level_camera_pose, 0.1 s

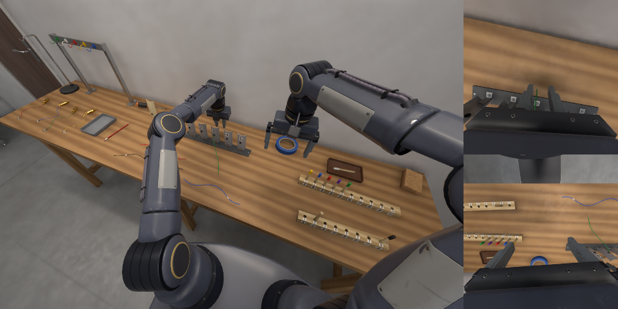R 170 411 363, 0 100 0, -95 0 30, 110. L -59 608 707, 4 99 15, 96 0 -28, 30. Camera 684, 0 77 64, 100 0 0
R542603341500600500405500530110 L485652427504599515596500472030

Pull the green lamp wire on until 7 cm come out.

hold
